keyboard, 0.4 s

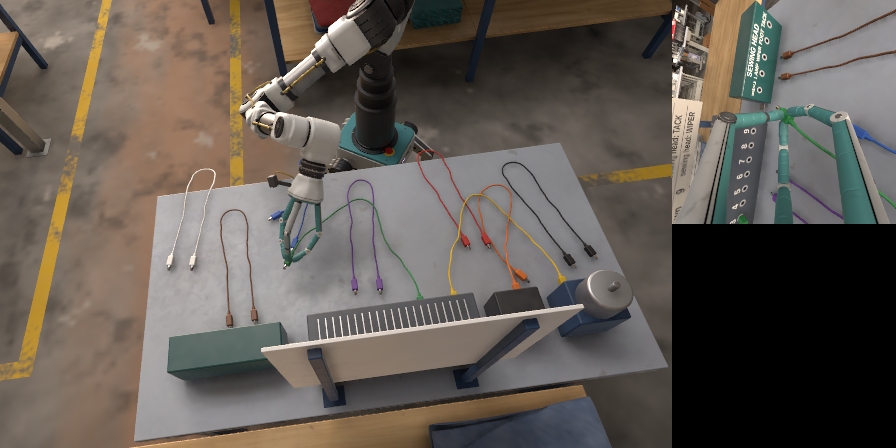R -165 937 436, -30 64 -70, 26 76 59, 8, tips 0 -6 197, 11 5 199, -11 5 199. Base. Camera 1039, -5 87 49, 100 6 0

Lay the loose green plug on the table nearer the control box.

> d24 f65 s16 k3 q3 j1 z4 thumb 0 -1 0 index -1 1 -1 middle 1 2 -1
